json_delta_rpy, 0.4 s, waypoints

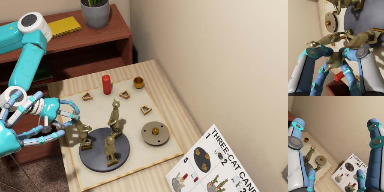R 404 -172 483, 74 67 -7, 63 -73 -25, 126, tips 0 -73 123, 72 0 123, 0 72 123, -72 0 123. L 454 25 216, 79 3 -61, -40 -73 -56, 18, tips 0 16 122, 15 0 122, 0 -16 122, -15 0 122. Base. Camera 555 -640 1024, 14 66 -74, 98 -18 2

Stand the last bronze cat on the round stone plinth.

{"right": {"position": {"x": -0.1, "y": 0.0, "z": -0.2}, "rotation": {"roll": 0.0, "pitch": -0.1, "yaw": 0.0}}, "left": {"position": {"x": -0.5, "y": -0.6, "z": -9.0}, "grip": 0.03, "thumb": {"thumb_x": 1.0, "thumb_y": -13.0, "thumb_z": -7.0}, "index": {"index_x": -18.7, "index_y": 1.0, "index_z": -10.8}, "middle": {"middle_x": 3.0, "middle_y": 19.0, "middle_z": -10.2}, "ring": {"ring_x": 15.9, "ring_y": 1.0, "ring_z": -8.3}}}
